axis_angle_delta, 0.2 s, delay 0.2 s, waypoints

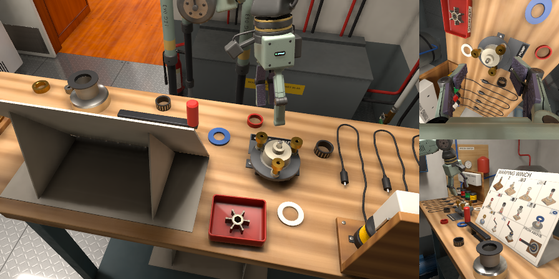R 629 236 166, 28 18 -94, -91 -26 -32, 80. Base. Camera 1083 185 587, -63 -10 -77, -18 98 2

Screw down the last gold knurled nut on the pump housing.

position: -0.1 0.5 2.5; rotation: -0.24 -0.42 0.88 50.9
base: 0.0 -0.1 0.0
